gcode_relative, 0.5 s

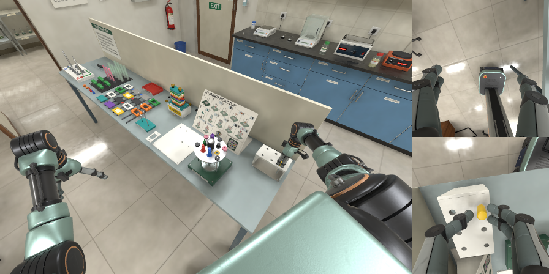R 371 -653 145, -1 5 -100, -26 96 5, 23, tips 0 -21 145, 12 19 146, -12 20 147. L 602 217 321, 0 0 -100, 0 -100 0, 126, tips 0 75 145, 12 -74 147, -12 -74 147. Base. Head -29 47. Camera 124 -41 908, 59 -33 -74, -49 -87 0

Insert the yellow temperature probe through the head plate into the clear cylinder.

T1 G91 G1 X-0.4 Y0.1 Z0.0 A0.2 B0.1 C0.0 S13.8
T1 M100 (thumb) 0.0 4.2 0.1
T1 M100 (index) 0.0 -3.2 0.1
T1 M100 (middle) 0.0 -4.8 0.7
